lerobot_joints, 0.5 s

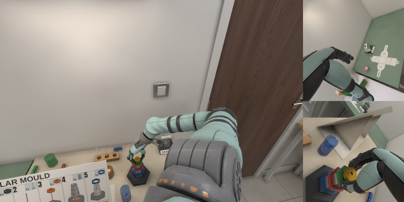R joints -24 70 -6 96 119 -49 -55, 262 -472 142, -1 -1 -100, 72 69 -1, 32, tips 12 17 104, 20 62 106, 6 61 105. L joints -27 92 66 110 134 -110 53, 307 469 597, 0 0 -100, -100 0 0, 81, tips 13 10 103, 18 -89 104, 3 -90 105. Torso joints 435. Base. Head -67 33. Camera 26 -81 788, 32 -77 -55, -92 -39 0
{"right_j1.pos": -24.5, "right_j2.pos": 70.1, "right_j3.pos": -5.6, "right_j4.pos": 95.5, "right_j5.pos": 118.6, "right_j6.pos": -48.6, "right_j7.pos": -55.1, "right_grip.pos": 40, "right_thumb_x.pos": 12.3, "right_thumb_y.pos": 16.8, "right_thumb_z.pos": 104.5, "right_index_x.pos": 20.0, "right_index_y.pos": 61.8, "right_index_z.pos": 105.5, "right_middle_x.pos": 5.7, "right_middle_y.pos": 61.5, "right_middle_z.pos": 105.3, "left_j1.pos": -26.9, "left_j2.pos": 92.5, "left_j3.pos": 66.2, "left_j4.pos": 110.0, "left_j5.pos": 133.5, "left_j6.pos": -110.3, "left_j7.pos": 52.9, "left_grip.pos": 100, "left_thumb_x.pos": 12.7, "left_thumb_y.pos": 10.3, "left_thumb_z.pos": 103.3, "left_index_x.pos": 17.8, "left_index_y.pos": -89.0, "left_index_z.pos": 104.3, "left_middle_x.pos": 3.4, "left_middle_y.pos": -89.5, "left_middle_z.pos": 105.3, "t1.pos": 435.1, "forward.pos": 0.0, "left.pos": 0.0, "turn_left.pos": 0.0, "pan.pos": -67.3, "tilt.pos": 33.5}

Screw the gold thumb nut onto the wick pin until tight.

{"right_j1.pos": -8.1, "right_j2.pos": 68.3, "right_j3.pos": -12.7, "right_j4.pos": 82.1, "right_j5.pos": 134.1, "right_j6.pos": -85.4, "right_j7.pos": -78.6, "right_grip.pos": 13, "right_thumb_x.pos": 12.6, "right_thumb_y.pos": 22.0, "right_thumb_z.pos": 103.6, "right_index_x.pos": 20.1, "right_index_y.pos": 55.8, "right_index_z.pos": 104.7, "right_middle_x.pos": 5.7, "right_middle_y.pos": 56.7, "right_middle_z.pos": 104.7, "left_j1.pos": -27.0, "left_j2.pos": 92.3, "left_j3.pos": 66.4, "left_j4.pos": 110.2, "left_j5.pos": 133.7, "left_j6.pos": -110.6, "left_j7.pos": 53.1, "left_grip.pos": 100, "left_thumb_x.pos": 12.7, "left_thumb_y.pos": 10.3, "left_thumb_z.pos": 103.3, "left_index_x.pos": 17.8, "left_index_y.pos": -89.0, "left_index_z.pos": 104.3, "left_middle_x.pos": 3.4, "left_middle_y.pos": -89.5, "left_middle_z.pos": 105.3, "t1.pos": 435.1, "forward.pos": -0.3, "left.pos": -0.1, "turn_left.pos": 0.0, "pan.pos": -67.2, "tilt.pos": 33.5}
